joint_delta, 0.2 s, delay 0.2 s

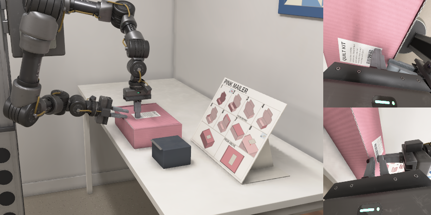R joints -18 -7 -52 94 52 0 -100, 385 -8 880, 96 0 -27, 27 0 96, 13. L joints 81 -10 -122 83 -58 -5 -84, 435 -30 875, 1 0 -100, -100 -3 -1, 0. Torso joints 870. Base. Camera -32 -1623 1412, 33 90 -29, 94 -34 1

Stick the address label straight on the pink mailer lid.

R501499501500499494499501 L498502500503500502501500 B500500500
